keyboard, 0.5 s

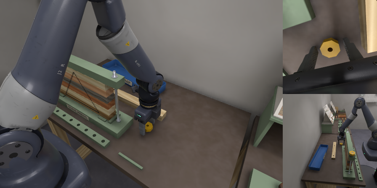R 34 545 475, 1 100 0, 57 0 82, 60. Base. Camera 1363, 1 62 78, 100 -2 0

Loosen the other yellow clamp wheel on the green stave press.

> r112 w1
